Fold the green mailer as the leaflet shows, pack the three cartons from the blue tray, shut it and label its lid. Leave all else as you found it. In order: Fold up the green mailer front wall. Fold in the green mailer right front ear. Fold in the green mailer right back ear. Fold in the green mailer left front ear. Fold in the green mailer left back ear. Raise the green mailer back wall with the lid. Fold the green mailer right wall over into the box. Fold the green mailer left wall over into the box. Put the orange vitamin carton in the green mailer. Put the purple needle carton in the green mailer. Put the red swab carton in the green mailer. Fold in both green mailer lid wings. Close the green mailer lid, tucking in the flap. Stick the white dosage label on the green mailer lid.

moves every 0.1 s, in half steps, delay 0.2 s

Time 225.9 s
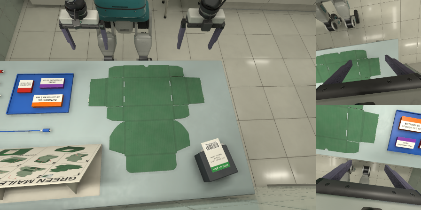C566 R443667391500600500400500494128e372610415 L557655390500600500600500506128e586586459

hold
B499500504
B496500515
B492500530
L503500503 B489500544
R504500501 B486499555
B483499563
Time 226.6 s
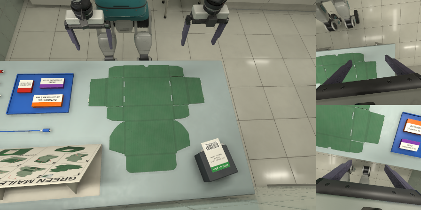C566 R450667392500600500401500487128e376610413 L563655398500600500599500513128e587585466

B482499568
L501498502 B482499570
B482499569
B484499564
L498500499 B486499556
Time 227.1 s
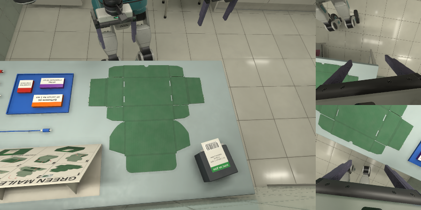C566 R478667402500600500408500460128e404610401 L586655440500600500592500540128e589586515

B488499545
B492499532
R498500499 L499500498 B496500517
R499500498 B501500508
R499500498 B512500513
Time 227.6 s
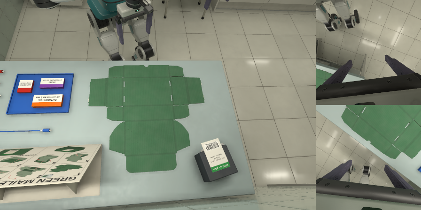C566 R492667411500600500416500447128e419610398 L592655464500600500584500553128e585586539

L501500498 B526501529
B539502545
R506502500 L504504501 B548502556
B555503564
B557504567
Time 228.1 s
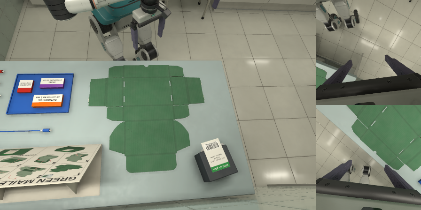C566 R515667402500600500423500436128e444610380 L607655468500600500577500564128e590586541

B556504566
B551503560
B542502550
B531501537
B517501521
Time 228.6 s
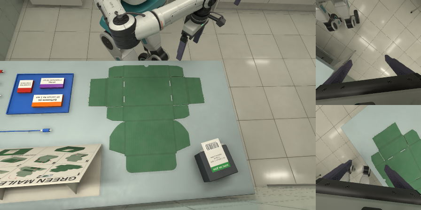C566 R559667395500600500440500420128e495610357 L633656481500600500560500580128e599586549

R496498499 L498498499 B505500505
B499500492
L499498498 B499500481
B500500472
R501502498 L501502496 B500500463
